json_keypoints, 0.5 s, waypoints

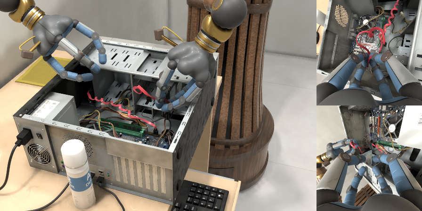R 757 -208 210, -7 75 -65, -74 -48 -47, 36, tips 0 -28 179, 28 0 179, 0 28 179, -28 0 179. L 766 -3 143, 31 -47 -83, -65 -74 18, 6, tips 0 13 180, 11 0 181, 1 -12 180, -11 0 179. Camera 1497 261 719, -74 -29 -60, -34 94 -3
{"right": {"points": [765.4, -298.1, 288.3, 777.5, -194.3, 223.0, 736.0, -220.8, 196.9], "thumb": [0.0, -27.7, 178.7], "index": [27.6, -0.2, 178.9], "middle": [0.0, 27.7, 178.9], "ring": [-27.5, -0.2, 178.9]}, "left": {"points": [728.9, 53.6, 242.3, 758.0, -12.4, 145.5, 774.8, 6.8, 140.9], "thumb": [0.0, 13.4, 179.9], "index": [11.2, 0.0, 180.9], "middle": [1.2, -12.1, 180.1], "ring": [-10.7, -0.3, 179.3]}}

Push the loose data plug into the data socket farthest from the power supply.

{"right": {"points": [779.7, -229.5, 217.5, 759.8, -129.6, 148.2, 716.6, -162.4, 135.7], "thumb": [0.0, -27.4, 178.9], "index": [28.1, -0.4, 179.0], "middle": [0.0, 27.4, 179.2], "ring": [-28.1, -0.4, 179.0]}, "left": {"points": [729.6, 53.3, 243.8, 759.7, -11.0, 146.5, 772.7, 3.8, 142.8], "thumb": [0.0, -5.0, 169.0], "index": [-16.3, -0.3, 162.7], "middle": [0.0, 13.7, 163.5], "ring": [13.6, 0.3, 163.3]}}
